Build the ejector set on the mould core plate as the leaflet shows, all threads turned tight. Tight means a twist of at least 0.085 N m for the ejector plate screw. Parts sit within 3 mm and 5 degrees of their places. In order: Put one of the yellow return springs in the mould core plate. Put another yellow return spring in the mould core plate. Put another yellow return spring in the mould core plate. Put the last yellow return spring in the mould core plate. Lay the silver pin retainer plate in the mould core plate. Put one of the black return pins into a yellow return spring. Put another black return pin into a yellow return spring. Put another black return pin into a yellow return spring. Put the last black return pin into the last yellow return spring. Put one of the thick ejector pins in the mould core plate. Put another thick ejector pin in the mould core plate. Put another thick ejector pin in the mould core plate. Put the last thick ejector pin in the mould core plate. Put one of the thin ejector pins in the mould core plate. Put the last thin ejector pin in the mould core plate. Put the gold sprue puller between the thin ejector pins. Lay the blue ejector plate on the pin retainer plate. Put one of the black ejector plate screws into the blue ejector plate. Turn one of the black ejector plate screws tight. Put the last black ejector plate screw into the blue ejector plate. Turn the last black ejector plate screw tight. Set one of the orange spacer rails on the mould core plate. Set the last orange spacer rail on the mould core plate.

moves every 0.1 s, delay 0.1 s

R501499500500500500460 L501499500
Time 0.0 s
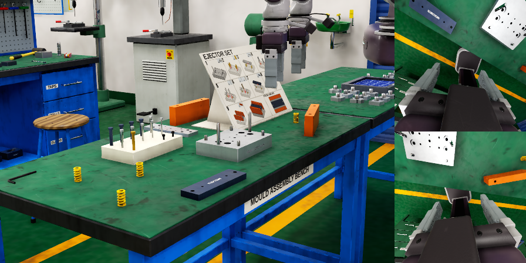C514 R574563677499600500530500595094e603443679 L549563613501600500529500596094e577443604

R502503507500500500460
R504509518500500500460
R506515530500500500478
R507520539
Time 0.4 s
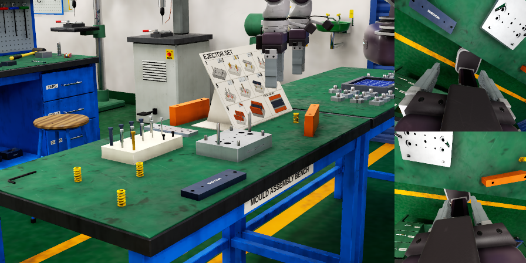C514 R575566683499600500530500596037e602444681 L549563612501600500529500596094e577443604

R509523544
R509524546
R509524546
R509523546
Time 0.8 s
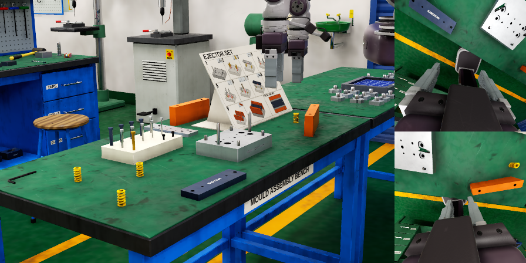C514 R578576702500600499530501596036e597451694 L549563613501600500529500596094e577443604

R509523546501499501500
R509524546
R509524546
R509524545
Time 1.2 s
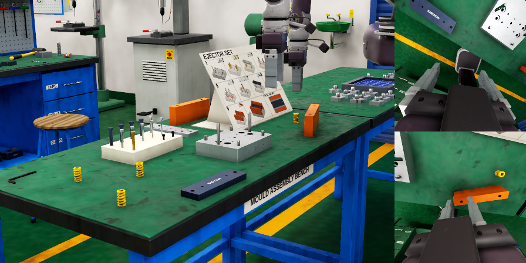C514 R581587721499600499529501596036e595461711 L549563613501600500529500596094e577443604

R508523545
R508523546
R509523545
R508523545
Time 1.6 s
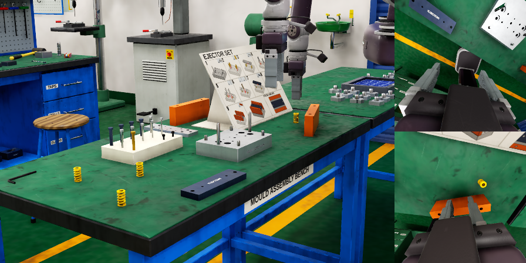C514 R585597741499600499529501596036e598472727 L549563613501600500529500596094e577443604

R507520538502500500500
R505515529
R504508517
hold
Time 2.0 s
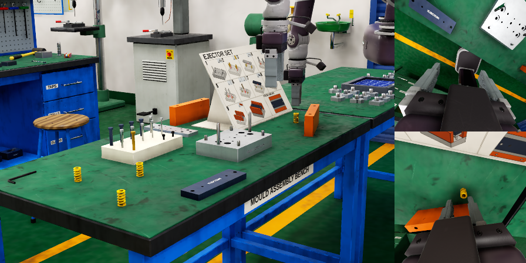C514 R587606756499600500529500596036e602482737 L549563613501600500529500596094e577442604

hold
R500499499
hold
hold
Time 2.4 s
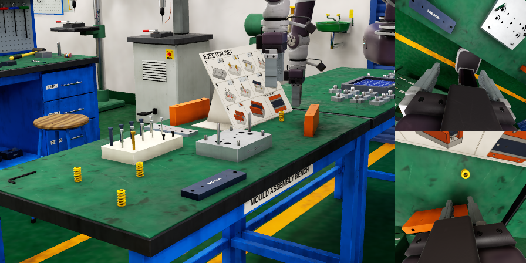C514 R588606757499600501529499596036e603483738 L549563613501600500529500596094e577443604

R494498505
R488498510
R482498514
R480499516
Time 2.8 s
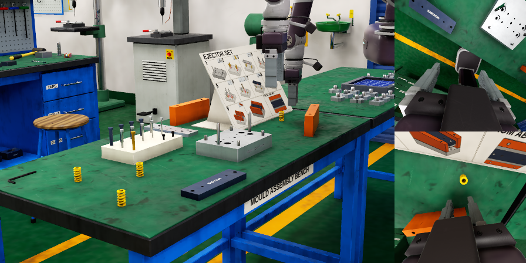C514 R584606760499600501529499596036e602484738 L549563613501600500529500596094e577443604

R483499514
R488498510
R494498505
hold
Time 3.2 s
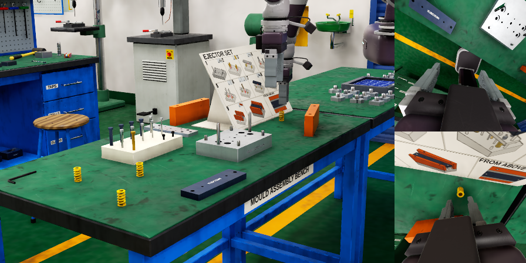C514 R577605766500600501529499596036e600488738 L549563613501600500529500596094e577443604

hold
hold
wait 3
R501498498
hold
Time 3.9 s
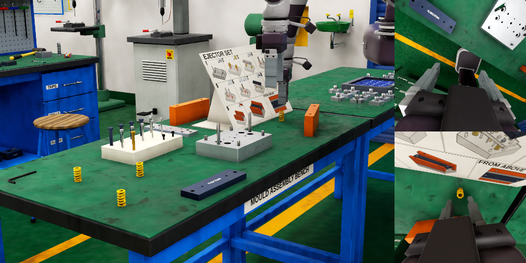C514 R577605766499600501529499596036e600488738 L549563613501600500529500596094e577443604

R501499499500499500500
R501499499
hold
R500503500
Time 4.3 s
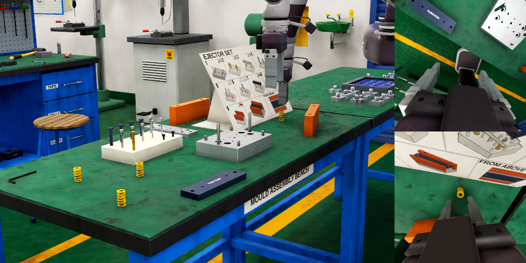C514 R577605766499600501528499596036e600488738 L549563613501600500529500596094e577443604

R498511502
R497517502
R498518501
R500516499
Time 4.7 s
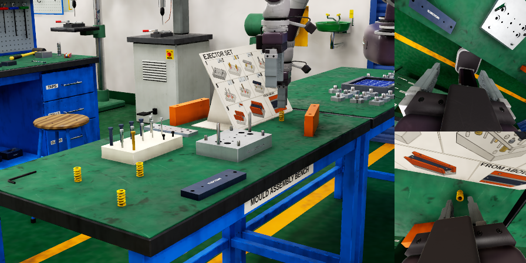C514 R576610767500600501528499596036e599493739 L549563613501600500529500596094e577443604

R501515499
R501510499
R500504499
hold
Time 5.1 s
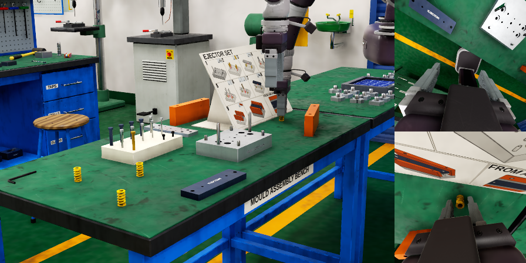C514 R576617767500600501528499596036e599499740 L549563613501600500529500596094e577442604

hold
R501498499500500500464
hold
hold
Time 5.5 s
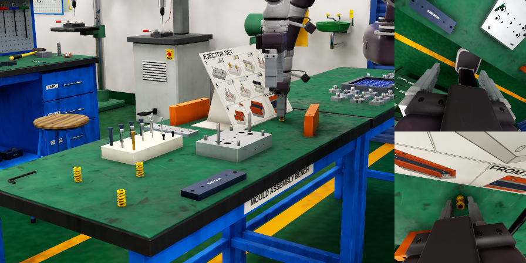C514 R576617767499600501528499596031e599499739 L549563613501600500529500596094e577443604

hold
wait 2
R500488499
R499478497
R494479487500499500500
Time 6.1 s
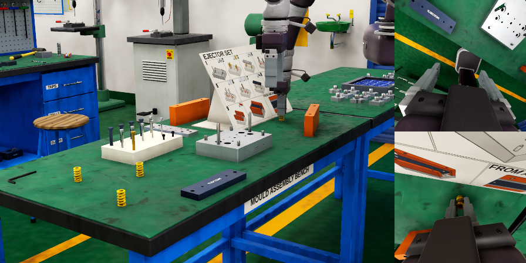C514 R576615767499600501528499596019e599498739 L549563613501600500529500596094e577443604

R488485474500497500500
R482486462500495500500
R478484455500494500500
R476484451499494500500
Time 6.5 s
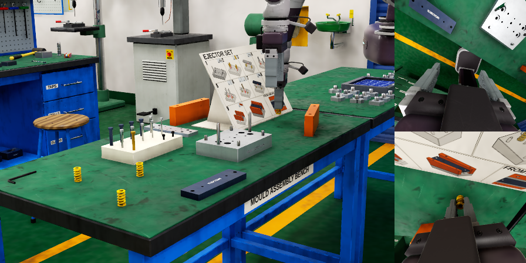C514 R571608757499600502524499597019e594489733 L549563613501600500529500596094e577443604

R475484450499494500500
R476484451499494500500
R476484451499494500500
R476484451499494501500
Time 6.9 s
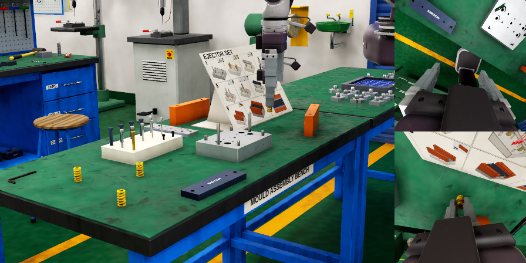C514 R560601736499600502515498599019e587482719 L549563613501600500529500596094e577442604

R475484451499494501500
R475484451499494500500
R475484451499494500500
R475485451499494500500
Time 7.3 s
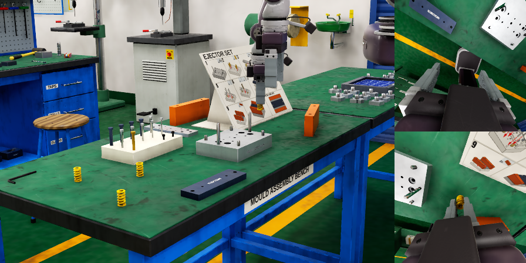C514 R549595715499600501507499600019e581477703 L549563613501600500529500596094e577442604

R475485452499494500500
R476485453499494500500
R479487457499495500500
R484495468499496501500
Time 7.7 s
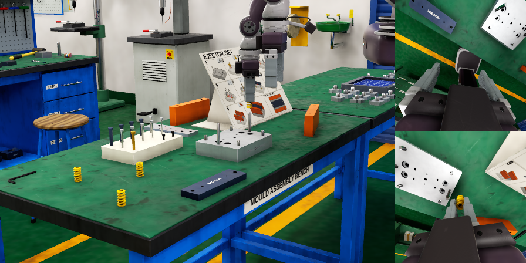C514 R538588695499600501498499600019e578474689 L549563613501600500529500596094e578442604

R490505480
R496516491
R499520498500499500500
R501514500
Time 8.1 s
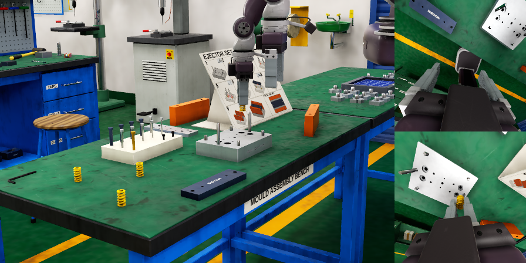C514 R533590685499600500494500600019e576478683 L549563612501600500529500596094e578442604

hold
hold
R501499500
R500501500
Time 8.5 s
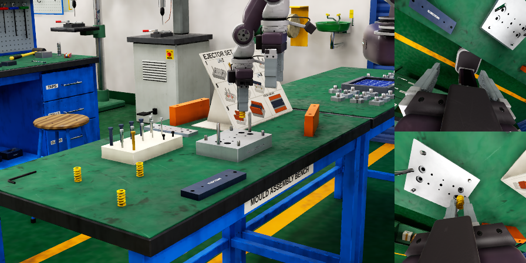C514 R532594685499600500493500600019e575481683 L549563613501600500529500596094e578442604

R499508502
R499516503
R500521502
R501519501
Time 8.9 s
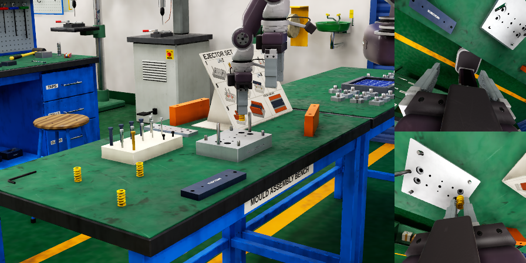C514 R532598685499600500493500600019e574485683 L549563613501600500529500596094e577442604

R501511500
R502503500500500501500
hold
hold
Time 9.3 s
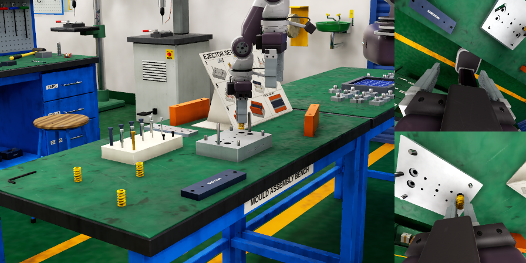C514 R532604685499600500493499600019e573490683 L549563613501600500529500596094e578442604

hold
hold
hold
R501499501
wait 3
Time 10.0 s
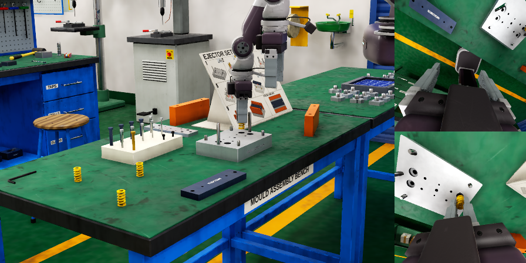C514 R532604686498600500493499600019e573490684 L549563613501600500529500596094e578442604

R501505500
R500510500
R500510500
R501508500
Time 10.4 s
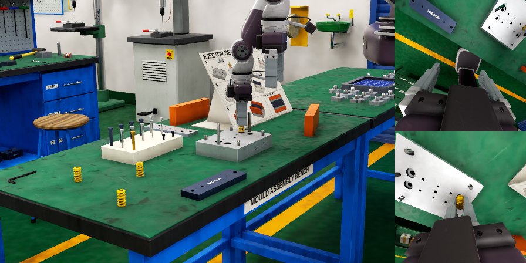C514 R531607686499600500493499600019e573492684 L549563613501600500529500596094e578442604

hold
hold
hold
R502502500
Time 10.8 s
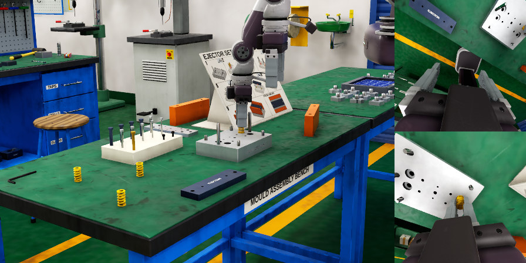C514 R531607686498600501494499600019e573493683 L549563612501600500529500596094e577443604

R502500500
R502497500
R502495500
hold
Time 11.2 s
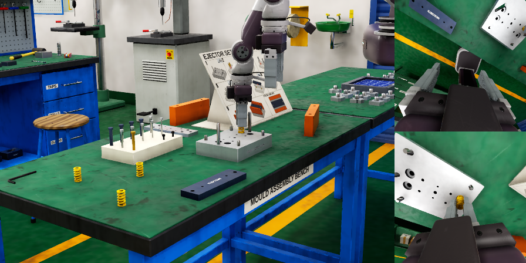C514 R531606686498600500493499600019e573493683 L549563613501600500529500596094e577443604

hold
hold
hold
R501501500
R501504500
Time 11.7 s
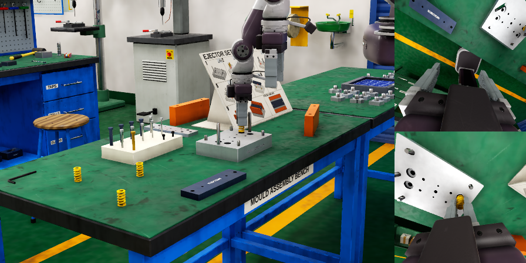C514 R532606686498600500493499600019e573492683 L549563613501600500529500596094e578442604

R501505500
R501504500
R501502500
hold
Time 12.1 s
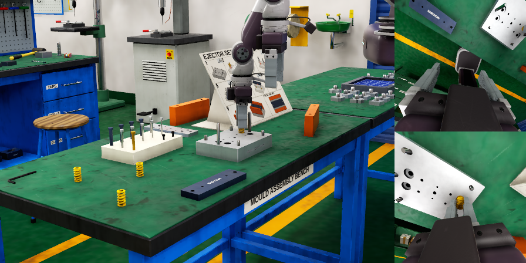C514 R532608686498600500493499600019e573494683 L549563613501600500529500596094e578442604

hold
R501499500500500500510 L495511497500500500460
R501497500500500500507 L487525493500500500460
R501486500 L480536489500500500460
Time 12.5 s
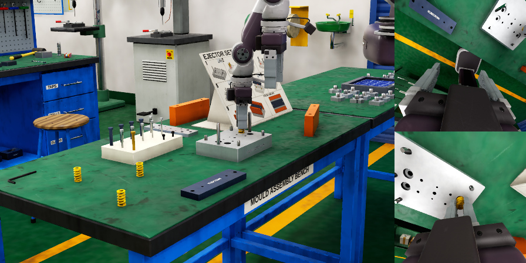C514 R532608686498600500493499600027e573494683 L548565612501600500529500596092e576444604

R501474500 L476543487500501501475
R503464503 L475546486
R507460507500501500500 L476546486
R515469515500506500500 L476546487
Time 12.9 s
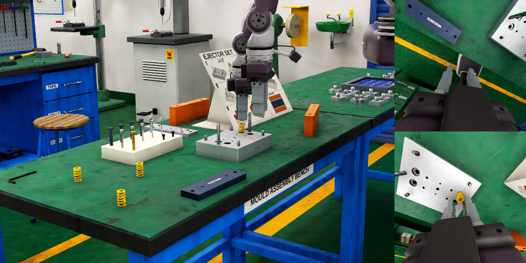C514 R532599686498600500493499600026e574485684 L538583607502600500530499595036e561460602

R523482524500511499500 L478545488
R530490532499513499500 L485537492
R535493538499514499500 L493527496
R538494541500515499500 L498514499
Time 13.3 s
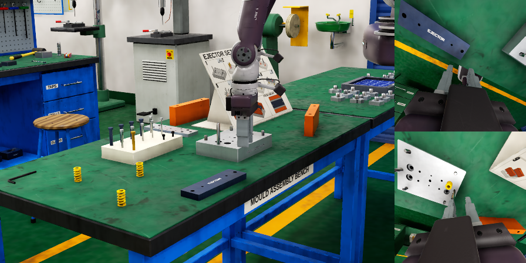C514 R540590695498600500507500600026e579474690 L529602602502600500530499595036e551478599

R539494541501516499500 L501504500
R539494540501515500500
R538494540500515500500
R537494540500515499500
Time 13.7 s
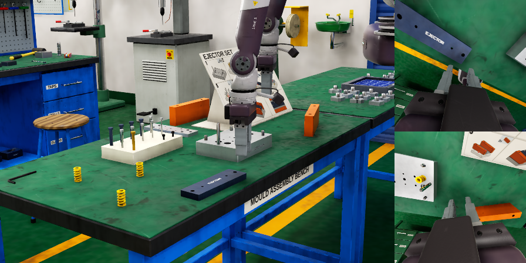C514 R556587713498600500529500596026e586467702 L528606602501600500530500595036e550482599

R537494540500515499500
R537495540501516499500
R537494540501516499500
R538494539500515499500
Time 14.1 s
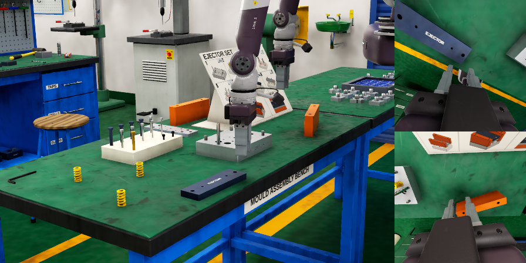C514 R572585730498600500550501587026e596464715 L528606602501600500530500595036e550482599

R538494539500515499500
R538495540501515499500
R537495540501515499500
R536494539500515499500
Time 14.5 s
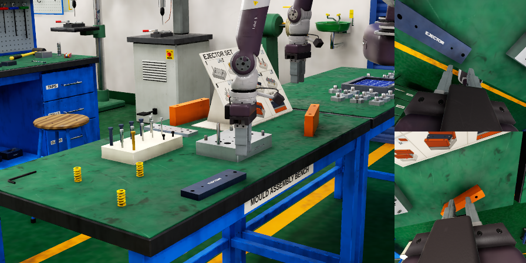C514 R588583747498600500568501574026e607462727 L528606602501600500530500595036e550482599

R535494537500515499500 L500500499500501500500
R529495531501512499500
R521497522501508499500
R511498511501504500500 L501499499
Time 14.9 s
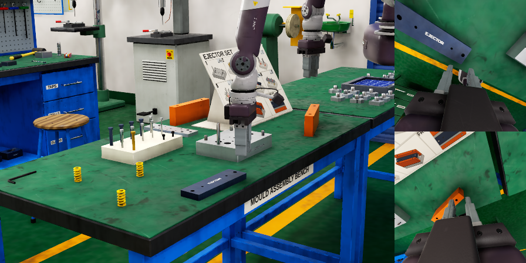C514 R602581762499600500581501558026e618461735 L528606602501600500531500595036e550482599

R504498503
hold
R501499499
hold
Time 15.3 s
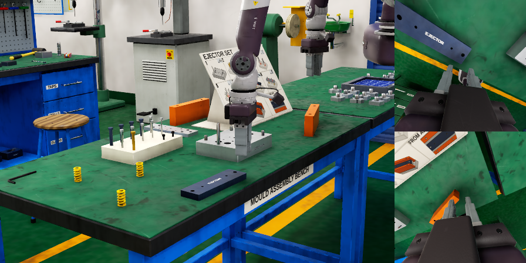C514 R605581766499600501583501555026e620461737 L528606602501600500531500595036e550482599

hold
L501499499
R501499498
L501499499
hold
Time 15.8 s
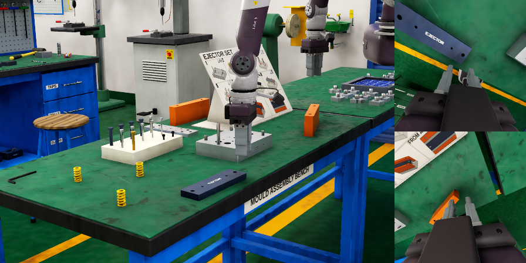C514 R605581765499600501583500555026e620461737 L528606602501600500531500595036e550482599

L501499499
hold
B502502498
B507509493
B514518485
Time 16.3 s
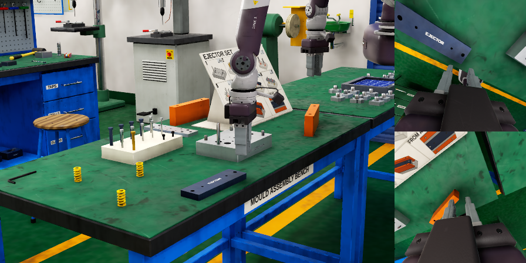C514 R605581765499600501583501555026e620461737 L528605602500600500531500595036e549482599

B521528477
B527536470
B533543465
B537547461
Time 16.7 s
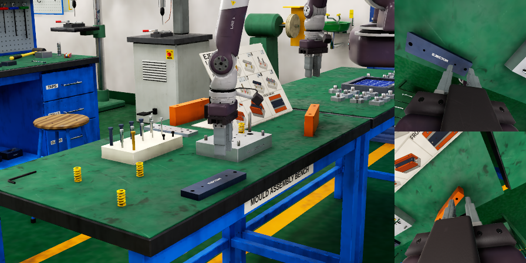C514 R601581759499600501587501549026e615461730 L512605602500600500538500592036e536482597

B540550458
B541551457
B540550458
B537547460
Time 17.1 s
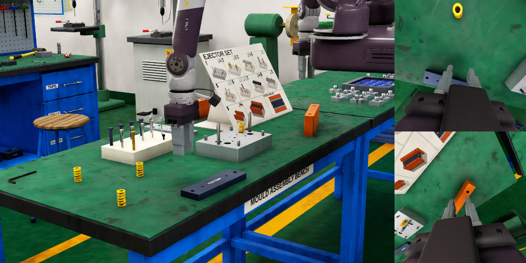C514 R594581749499600501593500537026e605462719 L486606605501600500550500587036e510482597

B534542464
B529537469
B522529476
B515520483
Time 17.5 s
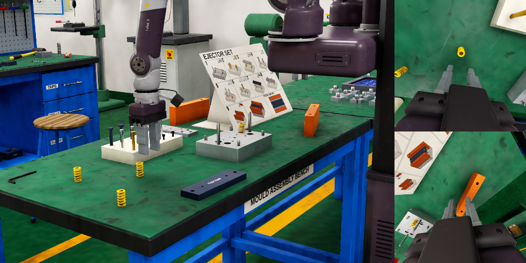C514 R588580741499600501596500528026e595461710 L465606609501600500558500581036e487482600

B508510491
hold
hold
hold
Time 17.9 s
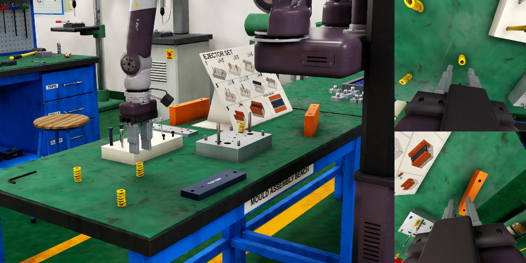C514 R587581740499600501597500525026e592461708 L461606610501600500560500580036e481481601

hold
hold
hold
hold
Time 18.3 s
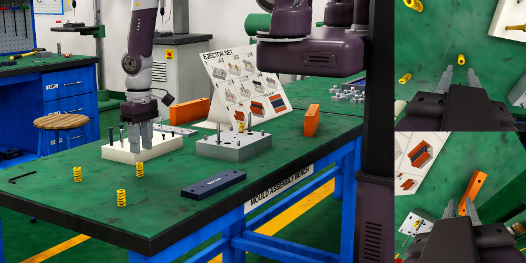C514 R587581740499600501597500525026e592461708 L461606611501600500560500580036e481482601

hold
L500508501
L498518503
L497521502
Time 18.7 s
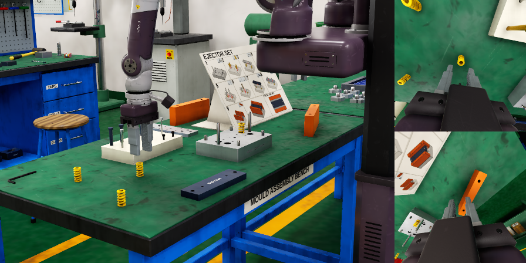C514 R587581740499600501597501525026e592461708 L461608611501600500560500580036e481483601

L498519500
L500517499
L501514499
L501508499
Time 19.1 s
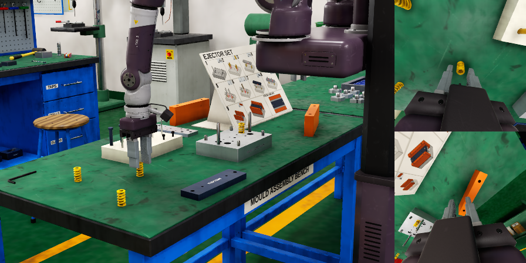C514 R587581740499600501597500525026e592461708 L460617612501600499560500580036e479492602

hold
hold
L500499499500499500464
R500499499
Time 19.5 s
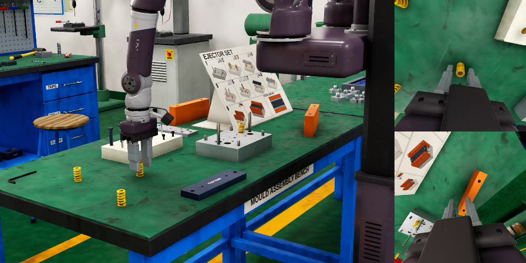C514 R587581740499600501597500525026e592461708 L461618612501600500560500580031e479494602

hold
hold
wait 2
L502488500
L505477503500501500500
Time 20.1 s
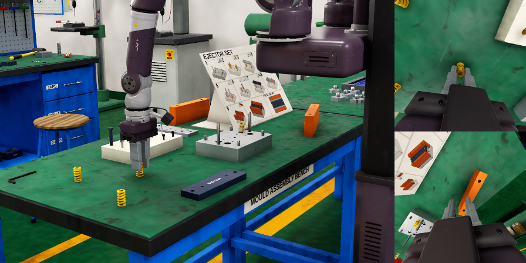C514 R587581740499600501597500525026e592461708 L461618612501600499560500580019e479494602

L514475511500502500500
L524478521500503500500
L531478529500504500500
L535477532500505499500
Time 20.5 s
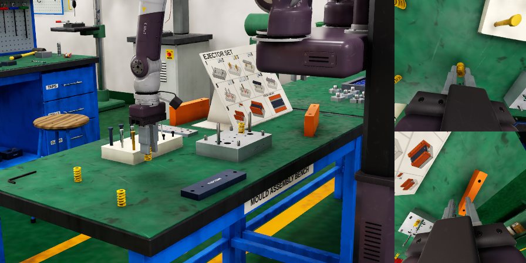C514 R587581740499600501597500525026e592461708 L468608618500600499562501578019e484484607

L537476533500505499500
L537476534500505499500
L537477534501505499500
L537477534501505499500
